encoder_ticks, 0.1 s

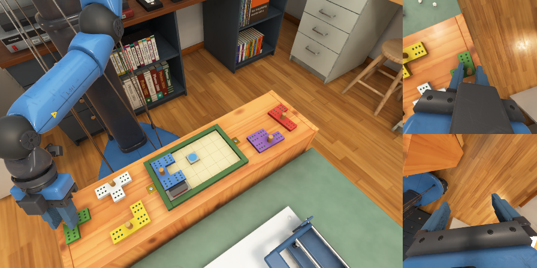R joints 26 22 89 0 -109 109, 512 -426 82, 1 0 -100, 71 -71 1, 94. L joints -46 30 63 -5 -72 15, 519 -212 30, 31 -19 -93, -53 -85 0, 29. Torso joints 790. Base. Camera 807 -5 530, -51 28 -81, 53 84 -5
2346,2293,3057,2053,802,3288,94,1523,2392,2760,1986,1229,2216,29,790,0,0,2048

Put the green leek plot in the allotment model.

2346,2292,3058,2053,802,3288,94,1523,2392,2759,1986,1230,2216,0,790,0,0,2048
